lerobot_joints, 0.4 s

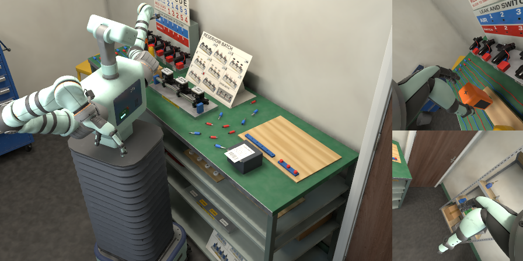R joints 44 126 -10 98 150 -95 42, 353 -432 505, 0 0 -100, 100 0 0, 81, tips 13 -10 103, 18 89 104, 3 90 105. L joints -49 45 114 63 47 -118 80, -356 737 247, 0 1 -100, 90 -43 0, 66, tips 13 0 104, 20 -79 106, 5 -79 106. Torso joints 310. Base. Camera 1057 -1141 1284, -40 69 -60, 88 47 -4
{"right_j1.pos": 44.0, "right_j2.pos": 126.1, "right_j3.pos": -10.3, "right_j4.pos": 97.9, "right_j5.pos": 149.7, "right_j6.pos": -94.7, "right_j7.pos": 41.8, "right_grip.pos": 100, "right_thumb_x.pos": 12.6, "right_thumb_y.pos": -10.4, "right_thumb_z.pos": 103.3, "right_index_x.pos": 17.8, "right_index_y.pos": 89.0, "right_index_z.pos": 104.3, "right_middle_x.pos": 3.4, "right_middle_y.pos": 89.6, "right_middle_z.pos": 105.3, "left_j1.pos": -49.3, "left_j2.pos": 45.5, "left_j3.pos": 114.3, "left_j4.pos": 63.0, "left_j5.pos": 47.1, "left_j6.pos": -118.1, "left_j7.pos": 80.0, "left_grip.pos": 82, "left_thumb_x.pos": 12.8, "left_thumb_y.pos": -0.1, "left_thumb_z.pos": 104.2, "left_index_x.pos": 20.5, "left_index_y.pos": -78.7, "left_index_z.pos": 105.7, "left_middle_x.pos": 5.2, "left_middle_y.pos": -78.7, "left_middle_z.pos": 105.6, "t1.pos": 309.7, "forward.pos": 0.0, "left.pos": 0.0, "turn_left.pos": 0.0}

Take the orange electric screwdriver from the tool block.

{"right_j1.pos": 44.0, "right_j2.pos": 126.0, "right_j3.pos": -10.3, "right_j4.pos": 97.9, "right_j5.pos": 149.7, "right_j6.pos": -94.7, "right_j7.pos": 41.7, "right_grip.pos": 100, "right_thumb_x.pos": 12.6, "right_thumb_y.pos": -10.3, "right_thumb_z.pos": 103.3, "right_index_x.pos": 17.8, "right_index_y.pos": 89.0, "right_index_z.pos": 104.3, "right_middle_x.pos": 3.4, "right_middle_y.pos": 89.6, "right_middle_z.pos": 105.3, "left_j1.pos": -45.7, "left_j2.pos": 40.9, "left_j3.pos": 109.7, "left_j4.pos": 63.4, "left_j5.pos": 43.8, "left_j6.pos": -110.1, "left_j7.pos": 78.6, "left_grip.pos": 83, "left_thumb_x.pos": 12.8, "left_thumb_y.pos": -0.1, "left_thumb_z.pos": 104.1, "left_index_x.pos": 20.4, "left_index_y.pos": -78.9, "left_index_z.pos": 105.6, "left_middle_x.pos": 5.2, "left_middle_y.pos": -78.9, "left_middle_z.pos": 105.7, "t1.pos": 309.7, "forward.pos": -0.2, "left.pos": 0.1, "turn_left.pos": 0.0}
